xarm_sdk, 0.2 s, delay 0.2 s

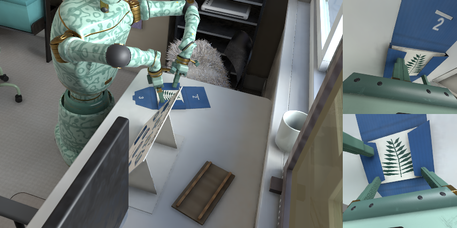R 464 30 36, 16 20 -97, 62 -78 -6, 110. L 486 132 31, -5 -36 -93, 64 -73 25, 0. Base. Camera 1115 -1160 1065, -33 68 -65, 86 50 9
right.set_servo_cartesian([464.1, 29.9, 35.8, -176.6, -14.7, 37.9])
right.set_gripper_position(847)
left.set_servo_cartesian([486.4, 131.5, 31.2, 165.2, 15.2, 37.2])
left.set_gripper_position(0)
base.move(0.0, 0.0, 0.0)

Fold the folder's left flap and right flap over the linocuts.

right.set_servo_cartesian([463.8, 29.5, 30.2, -176.5, -14.7, 37.9])
right.set_gripper_position(850)
left.set_servo_cartesian([486.7, 131.4, 30.6, 165.2, 15.2, 37.3])
left.set_gripper_position(10)
base.move(-0.1, 0.1, 0.0)
